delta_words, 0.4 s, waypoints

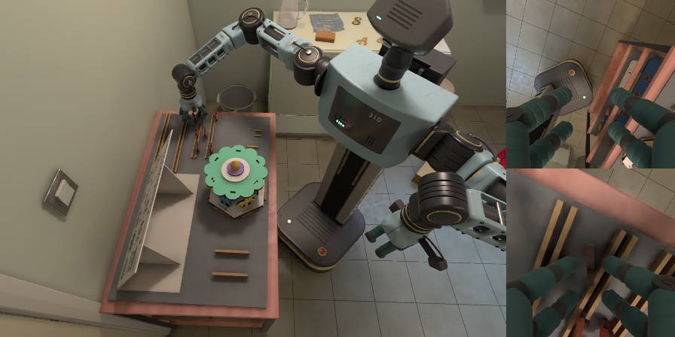R -247 891 816, 0 100 0, 92 0 39, 21, tips 18 -19 131, 19 18 131, -19 18 131, -19 -19 131. L 301 629 202, 0 100 0, -94 0 -33, 33, tips 19 25 131, 19 -25 131, -19 -25 131, -19 25 131. Base. Camera 936, 0 84 54, 100 0 0

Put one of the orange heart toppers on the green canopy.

R down 1 close 8t500504500i500496500m500496500r500505500 L right 0 tipaway 0 open 1t500500500i500500500m500500500r500500500 B500500500
